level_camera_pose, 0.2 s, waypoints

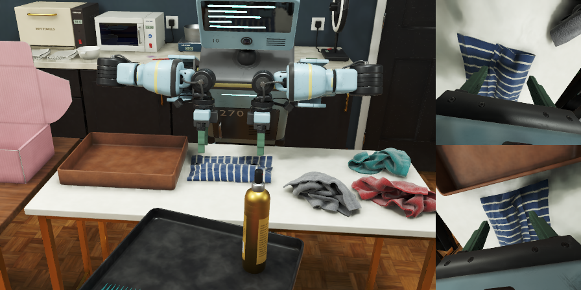R -43 589 1246, -1 99 -17, 8 17 98, 81. L 139 589 1231, -1 99 -15, -8 -15 -98, 81. Base. Camera 1477, 0 43 90, 100 -1 0
R489647562499599483508517598081 L535647558499599485492485402081 B500500500

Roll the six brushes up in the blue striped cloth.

R495652559500597478506522597104 L529652557499598478495478403104
